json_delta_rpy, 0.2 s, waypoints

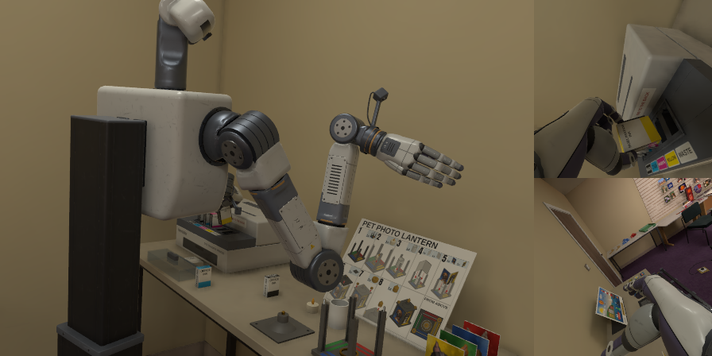R 368 -523 524, 66 -66 -36, -71 -71 0, 96, tips 15 -12 123, 21 106 124, 4 106 125, -13 107 122, -28 104 102. L 666 383 218, 19 72 -67, -98 12 -15, 28, tips 15 -16 124, 15 -74 125, 6 -45 63, -10 -43 56, -22 -42 51. Base. Camera -704 -888 632, 78 61 -15, 63 -78 7

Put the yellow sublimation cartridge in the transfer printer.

{"right": {"position": {"x": 0.3, "y": -0.2, "z": 0.2}}, "left": {"position": {"x": 13.5, "y": 16.1, "z": -5.0}, "rotation": {"roll": 5.7, "pitch": 5.9, "yaw": -3.0}, "grip": 0.13, "thumb": {"thumb_x": 1.0, "thumb_y": -16.0, "thumb_z": -2.9}, "index": {"index_x": 0.9, "index_y": 14.8, "index_z": -3.1}, "middle": {"middle_x": 0.0, "middle_y": 0.0, "middle_z": -0.1}, "ring": {"ring_x": -0.3, "ring_y": 0.6, "ring_z": 0.7}, "little": {"little_x": 0.6, "little_y": 0.0, "little_z": 0.3}}}
